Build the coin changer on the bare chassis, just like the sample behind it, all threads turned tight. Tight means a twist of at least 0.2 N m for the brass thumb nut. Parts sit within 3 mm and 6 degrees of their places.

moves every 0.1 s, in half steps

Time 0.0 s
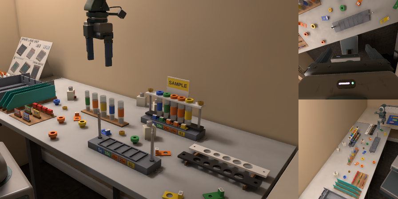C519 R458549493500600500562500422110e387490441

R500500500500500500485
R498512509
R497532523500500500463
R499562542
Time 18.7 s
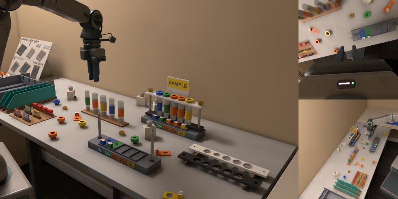C519 R445575534500600501570500429026e399495460

R468482559500428500500
R467488560500428500500
R465494559500428500500
R466498557502426501500
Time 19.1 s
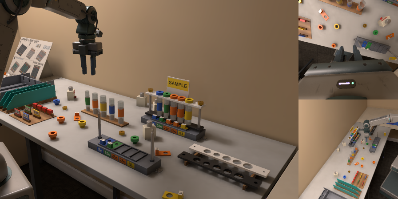C519 R437573546500600500597500476029e402498466

R466504557502426501500
R466508557500428500500
R467516560500428500500
R467522560502428501500
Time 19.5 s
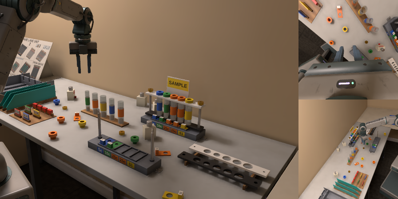C519 R430575559499600500595501530029e405502475

R468530559503428500500
R466536557501428498500
R465550556500428500500
R466562557500428500500
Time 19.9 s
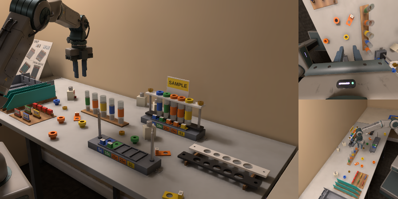C519 R423585572500600500566501575029e409510485

R468580559503428500500
R468594556503430500500
R469606551500434500500
R473610549500438500500
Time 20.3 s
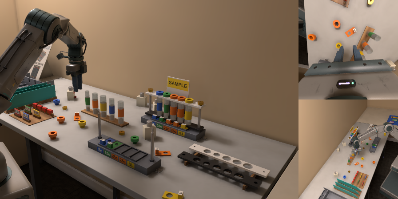C519 R416606583500600499520501598029e413522497

R474612548503440500500
R475610543503444500500
R479592534503458500500
R485570524502472501500
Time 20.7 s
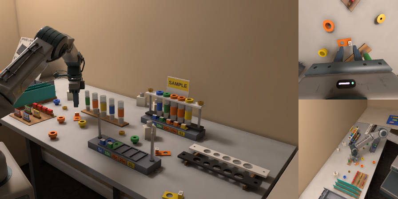C519 R411628592500600500484500599029e414537509

R496536509500486500500
R500512503
hold
hold
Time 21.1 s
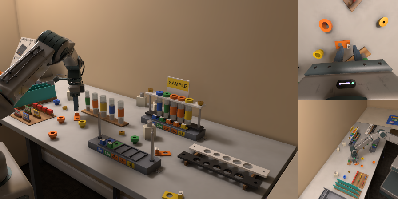C519 R410631593500600500480500598029e414541511

R500514500
R502528501502498501500
R502534501
R502532501500500500500
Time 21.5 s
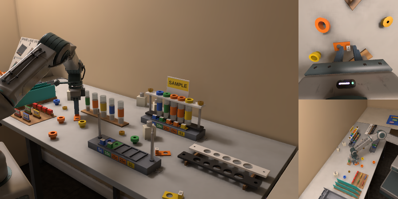C519 R411636593499600500479500598029e415543512

R500522500
R500514500
hold
hold
